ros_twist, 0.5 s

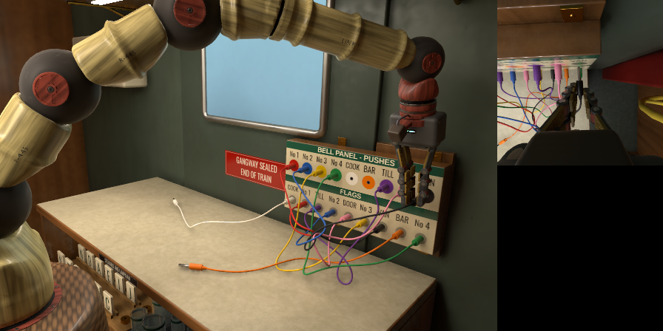R 803 -179 226, 19 7 -98, 33 -94 0, 14. Base. Camera 156 -710 486, 43 87 -25, 90 -44 1

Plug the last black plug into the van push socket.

twist: {linear: {x: 0.038, y: 0.014, z: -0.001}, angular: {x: 0.00, y: 0.00, z: 0.00}}
gripper: {position: 0.000}
cmd_vel: {linear: {x: 0.000, y: 0.000}, angular: {z: 0.000}}
